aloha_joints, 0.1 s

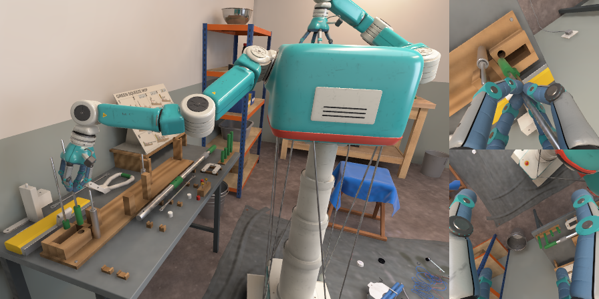R joints 110 20 -45 93 113 -115 16, 290 23 579, 0 0 -100, 0 100 0, 126, tips 0 -73 123, 72 0 123, 0 72 123, -72 0 123. L joints -56 31 80 66 46 -78 -91, -331 763 202, -25 24 -94, -97 -6 24, 1, tips 0 7 123, 10 0 123, 0 -7 123, -6 0 122. Torso joints 562. Base. Camera -920 296 584, 93 7 -37, 9 -99 4
[-0.984, 0.538, 1.393, 1.143, 0.802, -1.367, -1.588, 0.01, 0.000, 0.007, 0.123, 0.010, 0.000, 0.123, 0.000, -0.007, 0.123, -0.006, 0.000, 0.122, 1.920, 0.342, -0.784, 1.621, 1.970, -2.006, 0.287, 1.00, 0.000, -0.073, 0.123, 0.072, 0.000, 0.123, 0.000, 0.072, 0.123, -0.072, 0.000, 0.123, 0.562, 0.000, 0.000, 0.000]

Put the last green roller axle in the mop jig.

[-0.980, 0.532, 1.383, 1.143, 0.788, -1.357, -1.586, 0.00, 0.000, 0.001, 0.120, -0.001, -0.005, 0.117, -0.001, 0.007, 0.114, 0.004, 0.000, 0.117, 1.920, 0.343, -0.784, 1.621, 1.970, -2.006, 0.287, 1.00, 0.000, -0.073, 0.123, 0.072, 0.000, 0.123, 0.000, 0.072, 0.123, -0.072, 0.000, 0.123, 0.562, 0.000, 0.000, 0.000]
